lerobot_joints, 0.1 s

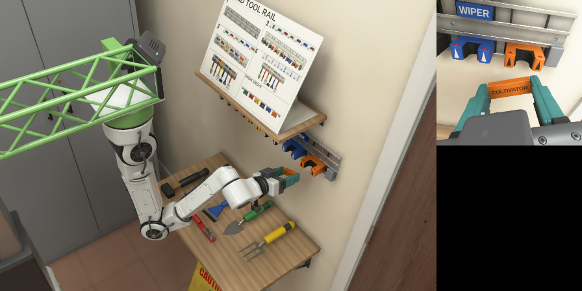R joints 2 -2 32 141 40 -69 -42, 767 -200 392, 97 6 -22, 12 -95 30, 59. Torso joints 595. Base. Camera 54 -841 1375, 41 61 -68, 83 -56 0
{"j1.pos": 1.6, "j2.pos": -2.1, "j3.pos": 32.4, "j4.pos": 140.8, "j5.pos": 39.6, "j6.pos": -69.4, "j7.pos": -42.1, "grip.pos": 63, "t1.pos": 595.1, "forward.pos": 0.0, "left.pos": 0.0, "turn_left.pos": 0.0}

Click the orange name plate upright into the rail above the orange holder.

{"j1.pos": 2.5, "j2.pos": 3.0, "j3.pos": 32.8, "j4.pos": 137.4, "j5.pos": 44.1, "j6.pos": -62.7, "j7.pos": -35.8, "grip.pos": 52, "t1.pos": 595.1, "forward.pos": 0.1, "left.pos": 0.0, "turn_left.pos": 0.0}
